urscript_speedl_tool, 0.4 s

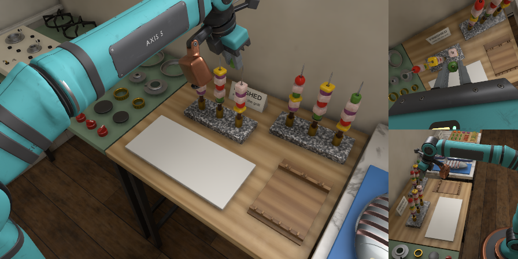R 78 448 659, 27 94 23, 64 0 -77, 22. Camera 737, -4 73 69, 100 6 0

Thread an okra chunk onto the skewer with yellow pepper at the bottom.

speedl(in_tool([0.045, -0.001, 0.026, 0.00, 0.00, 0.00]), a=5)
rq_move(207)
